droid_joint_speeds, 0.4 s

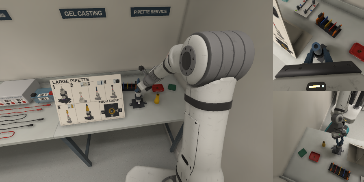R joints -13 20 114 52 28 97, 587 208 156, 35 46 -82, 80 -60 0, 32. Torso joints 432. Camera 5 159 670, 74 8 -67, 11 -99 0

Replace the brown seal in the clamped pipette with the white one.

[-0.12, -0.07, 0.11, -0.19, -0.38, 0.67, 1.00, 0.000]
